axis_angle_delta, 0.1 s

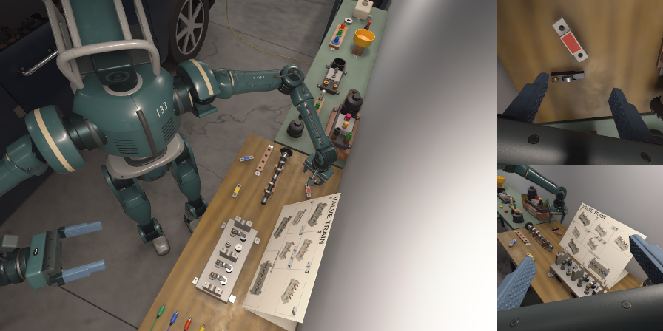R 379 -218 1251, 20 96 -18, 92 -12 38, 110. L 396 541 909, -10 16 -98, -98 -21 6, 72. Base. Camera 687 -89 1903, -40 36 -84, 55 83 9

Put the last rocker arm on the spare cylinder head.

right position: 0.0 0.0 0.0
left position: 0.2 2.9 -2.6; rotation: 0.29 -0.09 0.95 13.7
base: 0.0 0.0 0.0
